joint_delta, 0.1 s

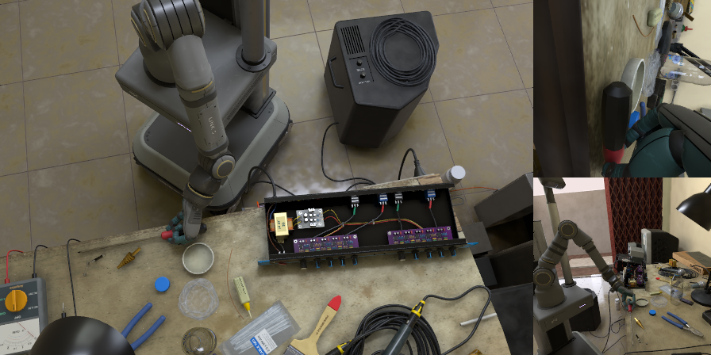R joints -64 30 -8 125 -103 45 88, 407 250 702, 54 -55 -64, 71 71 -1, 4, tips 13 28 104, 13 53 105, 5 36 58. Torso joints 368. Camera 464 552 1806, -25 -17 -95, -56 83 0

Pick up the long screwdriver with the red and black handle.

R499499501499503501498496t501512496i501489496m500500497
